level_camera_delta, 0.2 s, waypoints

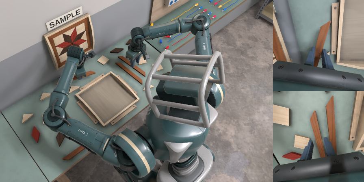R 57 1009 831, 0 100 0, -65 0 -76, 33. L -234 992 721, -9 98 16, 41 18 -89, 20. Base. Camera 1051, 5 84 54, 100 -6 0

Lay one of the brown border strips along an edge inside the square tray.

R500500500 L523499463496532500490 B500500500
